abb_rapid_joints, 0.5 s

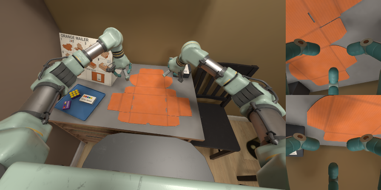R joints 69 27 -65 84 82 -89 3, 669 -115 138, 45 20 -87, 19 93 32, 48, tips 0 -32 133, 27 16 132, -27 16 132. L joints 74 25 -66 70 116 -119 -8, 607 161 135, 0 -11 -99, 0 99 -11, 47, tips 0 32 133, 28 -16 133, -28 -16 133. Torso joints 406. Base. Head 5 52. Camera 103 7 614, 61 5 -79, 9 -100 0
T_ROB_R: MoveAbsJ [68.8,26.7,-65.2,83.7,82.1,-89.3,3.0], vmax, fine, tool0;
T_ROB_R: g_MoveTo 47.5;
T_ROB_R: Set_thumb [0.0,-32.3,132.5];
T_ROB_R: Set_index [27.3,15.7,132.3];
T_ROB_R: Set_middle [-27.3,15.7,132.3];
T_ROB_L: MoveAbsJ [74.3,24.7,-65.9,70.4,115.5,-119.4,-8.0], vmax, fine, tool0;
T_ROB_L: g_MoveTo 47.4;
T_ROB_L: Set_thumb [0.0,31.8,132.7];
T_ROB_L: Set_index [27.6,-15.6,132.9];
T_ROB_L: Set_middle [-27.6,-15.6,132.9];
Set_torso [406.2];
Set_base [0.0,0.0,0.0];
Set_head [5.0,52.0];

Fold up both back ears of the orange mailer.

T_ROB_R: MoveAbsJ [72.2,25.5,-65.2,75.1,103.7,-109.6,-3.8], vmax, fine, tool0;
T_ROB_R: g_MoveTo 47.6;
T_ROB_R: Set_thumb [0.0,-32.3,132.4];
T_ROB_R: Set_index [27.7,16.3,132.2];
T_ROB_R: Set_middle [-27.7,16.3,132.2];
T_ROB_L: g_MoveTo 48.4;
T_ROB_L: Set_thumb [0.0,32.2,133.5];
T_ROB_L: Set_index [27.9,-16.0,132.5];
T_ROB_L: Set_middle [-27.9,-16.0,132.5];
Set_base [0.0,0.1,0.0];
Set_head [5.2,52.0];
